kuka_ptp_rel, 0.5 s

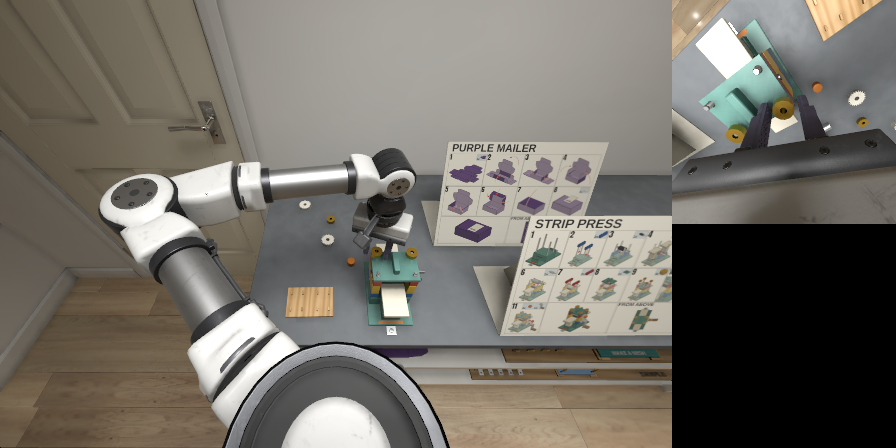R joints -50 95 89 130 85 88 121, 596 -92 156, -1 0 -100, 35 94 -1, 35. Torso joints 682. Base. Head 0 50. Camera 247 0 669, 64 0 -77, 0 -100 0

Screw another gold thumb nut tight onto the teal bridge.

PTP_REL {A1 -0.43, A2 2.41, A3 1.13, A4 0.24, A5 -1.09, A6 -2.93, A7 -57.23}
GRIP(35.4)
